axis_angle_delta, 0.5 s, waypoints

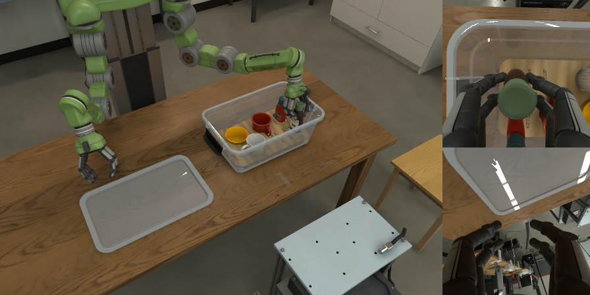R 582 -360 991, 50 -1 -87, 33 92 18, 47, tips 19 -32 146, 18 31 147, -18 31 147, -18 -31 147. L 595 492 889, 34 -1 -94, -2 -100 1, 29, tips 19 22 146, 18 -23 146, -18 -23 146, -18 23 146. Base. Camera 1461 -408 1939, -60 35 -72, 51 86 0

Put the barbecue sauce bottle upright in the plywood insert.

right position: 0.0 0.0 0.0; gripper: 4.7; thumb: 0.0 0.0 0.0; index: 0.0 0.0 0.0; middle: 0.0 0.0 0.1; ring: 0.0 0.0 0.0
left position: 0.0 -0.2 -3.7; rotation: -0.04 0.10 -0.99 0.9; gripper: 1.5; thumb: 0.0 -1.7 -0.6; index: 0.1 2.2 -0.8; middle: 0.1 2.3 -0.8; ring: 0.0 -2.3 -0.9
base: 0.0 0.0 0.0
